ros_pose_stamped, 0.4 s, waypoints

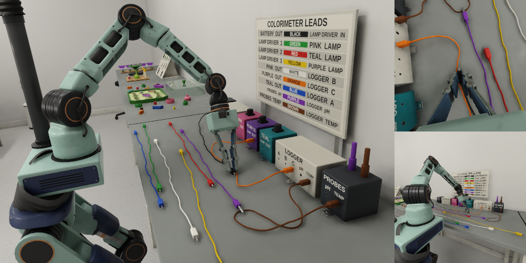R 511 -101 809, 0 -42 -91, -100 1 0, 13. Base. Camera 161 -967 1266, 25 91 -33, 95 -29 -7
pose: {position: {x: 0.5108, y: -0.1008, z: 0.8093}, orientation: {x: 0.685, y: -0.696, z: 0.152, w: 0.152}}
gripper: {position: 0.0126}
base: {forward: 0.0000, left: 0.0000, turn_left: 0.000}

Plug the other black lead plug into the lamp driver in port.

pose: {position: {x: 0.5099, y: -0.0969, z: 0.8363}, orientation: {x: 0.688, y: -0.693, z: 0.153, w: 0.151}}
gripper: {position: 0.0000}
base: {forward: 0.0002, left: 0.0001, turn_left: -0.001}
